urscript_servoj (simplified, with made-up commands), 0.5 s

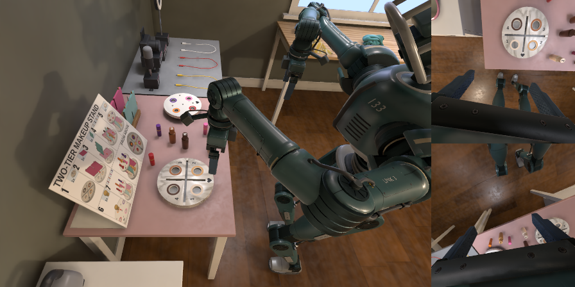R joints 111 52 -85 131 -66 97 -99, 307 -172 351, 0 0 -100, 0 100 0, 110. L joints 107 37 -99 86 -77 93 -132, 513 188 324, 0 0 -100, 0 -100 0, 110. Torso joints 443. Base. Camera 483 614 836, 6 -67 -74, -98 -17 8
right: servoj([1.9357, 0.9112, -1.4900, 2.2830, -1.1575, 1.6978, -1.7337])
right: rq_move(0)
left: servoj([1.8697, 0.6423, -1.7192, 1.4964, -1.3367, 1.6206, -2.2988])
left: rq_move(0)
set_torso([0.443])
set_base([0.000, 0.000, 0.0000])

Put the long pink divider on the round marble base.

right: servoj([1.9362, 0.9135, -1.4892, 2.2849, -1.1567, 1.6978, -1.7337])
left: servoj([1.8706, 0.6421, -1.7190, 1.4981, -1.3365, 1.6213, -2.2968])
set_base([0.014, -0.048, 0.2079])
